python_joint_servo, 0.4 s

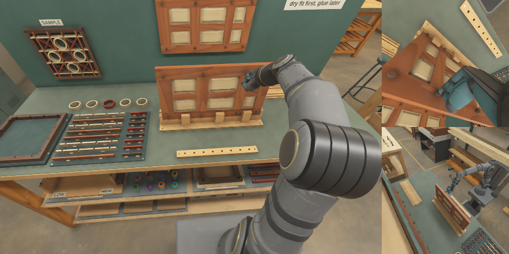R joints 29 9 8 96 43 40 145, 592 -116 1128, 100 0 -10, -9 34 -94, 0, tips 17 37 67, 15 39 104, 5 37 62. Torso joints 523. Base. Head -5 48. Camera 17 152 1494, 67 -6 -74, -9 -100 0
arm.servo_j([0.506, 0.156, 0.145, 1.678, 0.751, 0.696, 2.525])
arm.gripper.move(0.000)
arm.move_thumb(0.017, 0.037, 0.067)
arm.move_index(0.015, 0.039, 0.104)
arm.move_middle(0.005, 0.037, 0.062)
torso.move(0.523)
base.move(0.000, 0.000, 0.000)
head.move(-0.086, 0.839)

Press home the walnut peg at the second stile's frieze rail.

arm.servo_j([0.478, 0.234, 0.144, 1.580, 0.709, 0.692, 2.573])
arm.move_index(0.015, 0.041, 0.105)
head.move(-0.088, 0.839)
